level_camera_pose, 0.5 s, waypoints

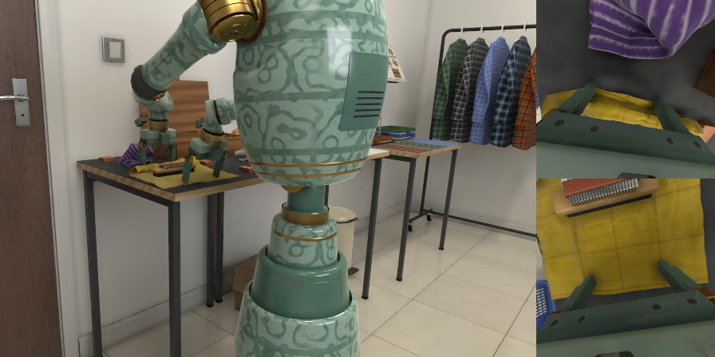R -191 278 1234, -26 94 22, 66 0 75, 110. L -362 280 1383, -5 100 4, 66 0 75, 100. Base. Camera 1094, 1 22 98, 100 -4 0
R452570558474594522566500575110 L410570596495600504566500575100 B500500500

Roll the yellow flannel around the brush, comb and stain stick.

R454571557475594522566500575110 L409570597495600505566500575100
